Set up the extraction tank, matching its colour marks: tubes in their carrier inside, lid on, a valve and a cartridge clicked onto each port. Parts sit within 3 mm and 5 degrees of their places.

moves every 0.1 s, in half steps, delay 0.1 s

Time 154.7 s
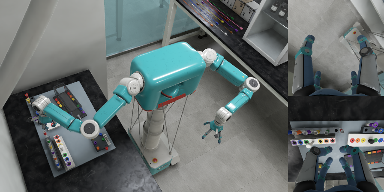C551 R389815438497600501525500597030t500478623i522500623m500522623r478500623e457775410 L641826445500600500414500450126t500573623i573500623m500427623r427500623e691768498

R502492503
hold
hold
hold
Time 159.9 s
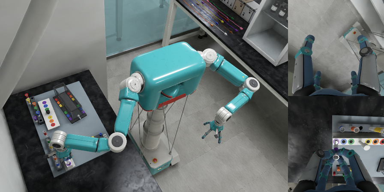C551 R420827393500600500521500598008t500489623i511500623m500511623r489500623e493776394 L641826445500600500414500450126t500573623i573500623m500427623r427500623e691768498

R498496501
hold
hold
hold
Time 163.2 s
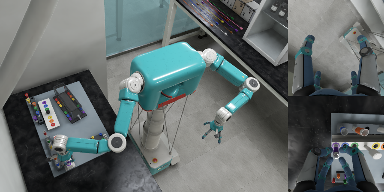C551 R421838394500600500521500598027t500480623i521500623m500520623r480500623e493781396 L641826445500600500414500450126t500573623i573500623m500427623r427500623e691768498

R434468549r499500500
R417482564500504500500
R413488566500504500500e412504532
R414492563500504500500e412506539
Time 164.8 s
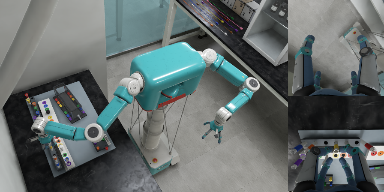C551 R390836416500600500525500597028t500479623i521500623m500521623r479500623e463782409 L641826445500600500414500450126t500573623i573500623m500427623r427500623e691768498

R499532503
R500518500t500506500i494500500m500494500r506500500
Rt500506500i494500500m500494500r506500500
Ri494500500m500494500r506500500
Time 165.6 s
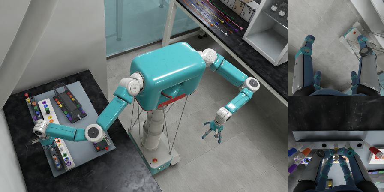C551 R390841417500600500525500597010t500488624i512500624m500512624r488500624e463784410 L641826445500600500414500450126t500573623i573500623m500427623r427500623e691768498

R499478503t500514491i480500487m500479487r520500487
R501458502r519500488
R504438502t500513493m500481489
R511430507500498500500
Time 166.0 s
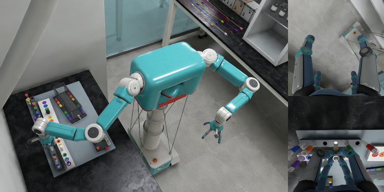C551 R391833417500600500525500597008t500489623i511500623m500511623r489500623e463780408 L641826445500600500414500450126t500573623i573500623m500427623r427500623e691768498

R533440522500496500500
R556460533500494500500
R551490529
R530514517500496500500
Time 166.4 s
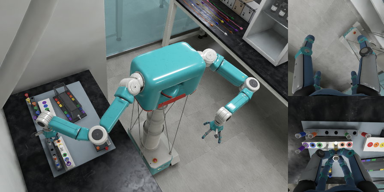C551 R400825422499600500522500598008t500489623i511500623m500511623r489500623e470779403 L642826445500600500414500450126t500573623i573500623m500427623r427500623e691768498

R512518509
hold
hold
hold
R502508499
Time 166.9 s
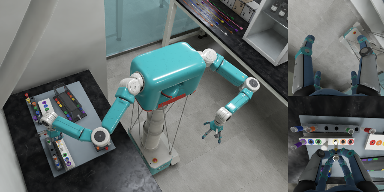C551 R401828423499600500521500598008t500489623i511500623m500511623r489500623e471781403 L641826445500600500414500450126t500573623i573500623m500427623r427500623e691768498

R503518501
R503520501
R500520500
R500526500
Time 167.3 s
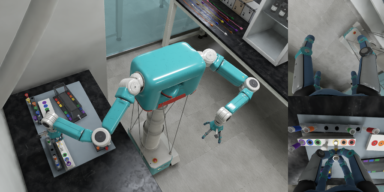C551 R402831423500600500521500598008t500489623i511500623m500511623r489500623e472782403 L641826445500600500414500450126t500573623i573500623m500427623r427500623e691768498

R500532500
R500534500
R498530501
R499516503
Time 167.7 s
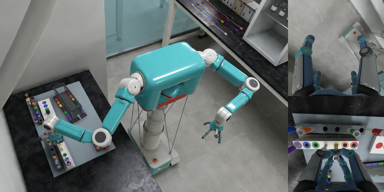C551 R402838423500600500521500598008t500489623i511500623m500511623r489500623e473785404 L641826445500600500414500450126t500573623i573500623m500427623r427500623e691768498

hold
R500498500
hold
Rt500510495i485500492m500485492r514500493
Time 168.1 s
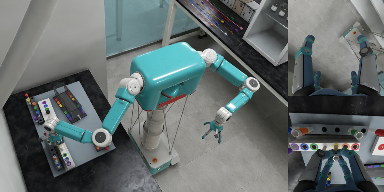C551 R402840423499600500521500598008t500489623i511500623m500511623r489500623e473786405 L641826445500600500414500450126t500573623i573500623m500427623r427500623e691768498

Rt500503499i495500498m500495498r505500498
Rt500499500i501500500m500501500r499500500
Rt500498500i502500500m500502500r498500500
Rt500497499i503500499m500503499r497500499
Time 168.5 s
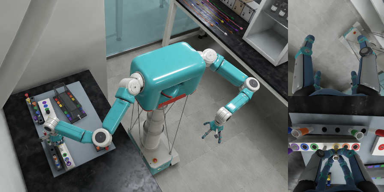C551 R402840423499600500521500598011t500488624i512500624m500513624r488500623e473786405 L641826445500600500414500450126t500573623i573500623m500427623r427500623e691768498

Rt500496499i504500499m500504499r496500499
hold
Ri503500500
Rt500497501i504500501m500503501r497500501
Rr497500501
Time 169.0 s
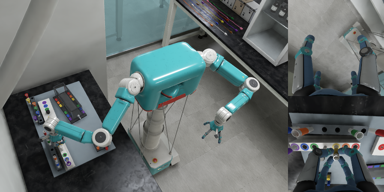C551 R402840423500600500521500598021t500483623i517500623m500517623r483500623e473786405 L641826445500600500414500450126t500573623i573500623m500427623r427500623e691768498

R499494503t500495500i505500500m500505500r495500500
R499476503t500496500m500504500r496500500e498498501
R500454496
R497444467500504500500
R496446436
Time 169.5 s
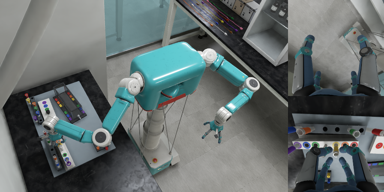C551 R402835422499600500521500598029t500479623i521500623m500521623r479500623e473784404 L641826445500600500414500450126t500573623i573500623m500427623r427500623e691768498

R493470412500504500500
R493498403500506500500
R495518422
R497526454
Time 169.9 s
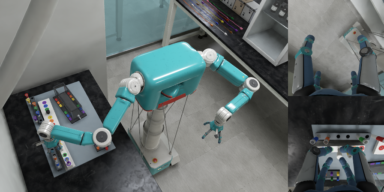C551 R401829405500600500524500597030t500478623i522500623m500522623r479500623e474778401 L641826445500600500414500450126t500573623i573500623m500427623r427500623e691768498

R498518480
R500506496
hold
hold
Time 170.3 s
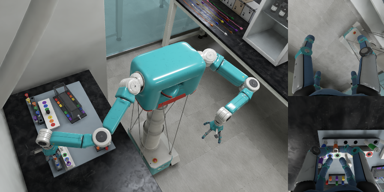C551 R401833399500600500525500597030t500478623i522500623m500522623r479500623e473779401 L641826445500600500414500450126t500573623i573500623m500427623r427500623e691768498

R501514502
R501528502t500504500i497500500m500496500r504500500
R501534502t500505500i496500500m500495500
R500532500t500505500r505500500
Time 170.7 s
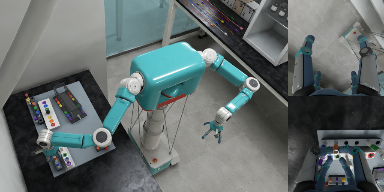C551 R401837399500600500525500597027t500480623i521500623m500520623r480500623e474781402 L641826445500600500414500450126t500573623i573500623m500427623r427500623e691768498

R500518500t500505500i496500500m500495500r505500500
R499504503t500505500i496500500m500495500r505500500
R499498503t500505500i496500500m500495500r505500500
Rt500505500i495500500m500495500r505500500
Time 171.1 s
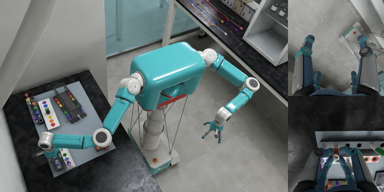C551 R401841399500600500525500597017t500485623i517500623m500516623r484500623e473782403 L641826445500600500414500450126t500573623i573500623m500427623r427500623e691768498

R500498500t500505500i495500500m500494500r505500500
Rt500500499i495500500m500499500r506500500
Rt500499499i497500500r500500499
Rt500507496i493500496m500490494r508500495
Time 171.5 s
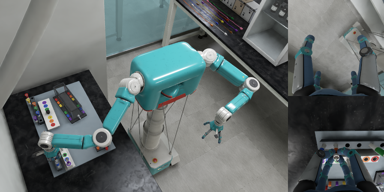C551 R401841399500600500525500597012t500488624i513500624m500513625r488500624e474782403 L641826445500600500414500450126t500573623i573500623m500427623r427500623e691768498

Rt500513494i486500491m500483490r515500490
R500500500t500516492i481500487m500478487r521500487
Ri482500489
hold
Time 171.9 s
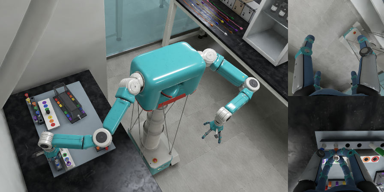C551 R401841399500600500525500597008t500490623i511500622m500512623r489500623e474782403 L641826445500600500414500450126t500573623i573500623m500427623r427500623e691768498

hold
R499476503r519500489
R499452503
R498432513
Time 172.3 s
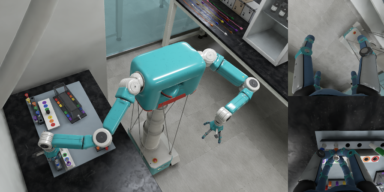C551 R401840399500600500525500597008t500490623i511500622m500511623r489500623e474782402 L641826445500600500414500450126t500573623i573500623m500427623r427500623e691768498

R497422527
R493420552
R490426572499498498500
R488432585499496498500
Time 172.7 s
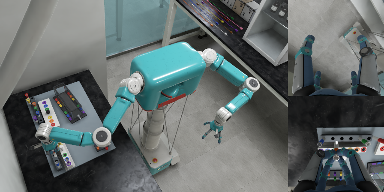C551 R400822407499600500525500597008t500490623i511500622m500511623r489500623e472774401 L641826445500600500414500450126t500573623i573500623m500427623r427500623e691768498

R489442589e471466505
R489468589502498499500
R491500581502498499500i484500491
R493536552
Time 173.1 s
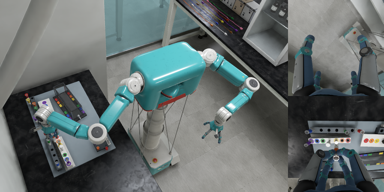C551 R398813425500600500523500597008t500490623i511500622m500511623r489500623e465770403 L641826445500600500414500450126t500573623i573500623m500427623r427500623e691768498

R496562521500498500500
R499562503
R500550500500498500500
R498528501
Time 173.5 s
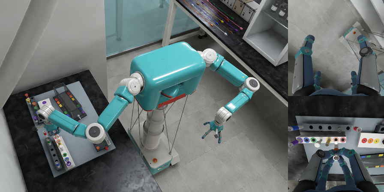C551 R397825430500600500522500598008t500490623i511500622m500511623r489500623e465775404 L641826445500600500414500450126t500573623i573500623m500427623r427500623e691768498

Rt500515491r519501489
hold
hold
hold
R503506501
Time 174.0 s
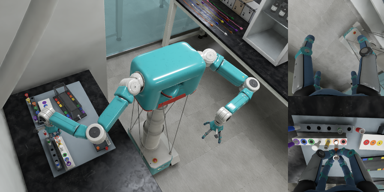C551 R397828430500600500521500598008t500490623i511500622m500511623r489500623e465776405 L641826445500600500414500450126t500573623i573500623m500427623r427500623e691768498

R504516500
R504520500
R500522500
R498526501
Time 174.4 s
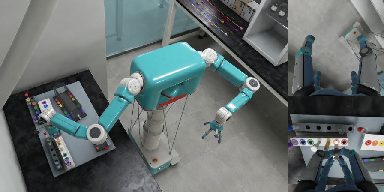C551 R398831429500600500521500598008t500490623i511500622m500511623r489500623e466778405 L641826445500600500414500450126t500573623i573500623m500427623r427500623e691768498

R498530501
R498532501
R498528501
R501516502
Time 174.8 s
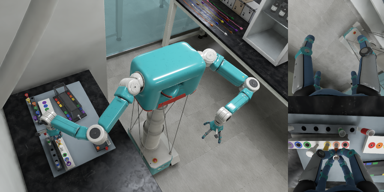C551 R398838429500600500521500598008t500490623i511500622m500511623r489500623e466781406 L641826445500600500414500450126t500573623i573500623m500427623r427500623e691768498

hold
Ri484501491r519501488
R498498501i484501491r519501488
Rt500512493i488501494m500484491r514501492
Rt500504498i496500498m500494498r505500498
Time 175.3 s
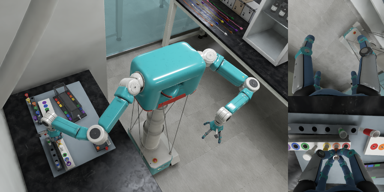C551 R398840430500600500521500598008t500490623i511500622m500511623r489500623e466781406 L641826445500600500414500450126t500573623i573500623m500427623r427500623e691768498

Rt500499500i501500500m500501500r499500500
Rt500498500i502500500m500502500r498500500
Rt500497500i503500500m500503500r497500500
Rt500496499i504500499m500504499r496500499
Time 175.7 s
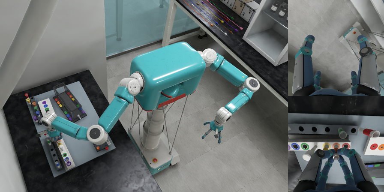C551 R398840430500600500521500598012t500488623i513500623m500513624r487500624e466781406 L641826445500600500414500450126t500573623i573500623m500427623r427500623e691768498

hold
Rt500497500i502500500r497500500
Rt500496500i503500501m500503500r496500500
hold
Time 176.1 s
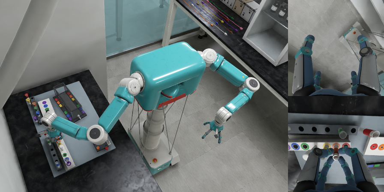C551 R398840430500600500521500598019t500484623i516500622m500517623r484500623e466781406 L641826445500600500414500450126t500573623i573500623m500427623r427500623e691768498

R500494500t500495500i505500500m500504500r495500500
R500476500i504500500m500504500
R493458499
R462454490500504500500
